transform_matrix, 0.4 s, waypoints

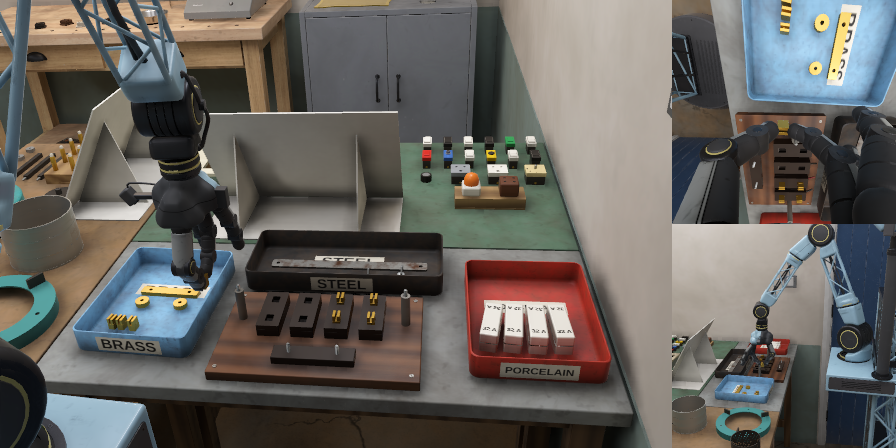R 526 -30 110, 0 0 -100, 100 3 0, 10, tips 0 -19 175, 30 97 175, 0 15 177, -30 98 175. Camera -278 -450 686, 84 20 -50, 20 -98 -6
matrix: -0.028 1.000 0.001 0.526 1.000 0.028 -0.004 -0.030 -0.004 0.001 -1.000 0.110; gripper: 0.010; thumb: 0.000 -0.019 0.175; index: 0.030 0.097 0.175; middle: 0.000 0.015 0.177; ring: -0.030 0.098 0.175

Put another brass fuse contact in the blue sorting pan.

matrix: -0.007 1.000 -0.001 0.519 1.000 0.007 0.005 0.080 0.005 -0.001 -1.000 0.093; gripper: 0.000; thumb: 0.000 -0.009 0.171; index: 0.030 0.095 0.176; middle: 0.000 -0.001 0.170; ring: -0.030 0.095 0.176
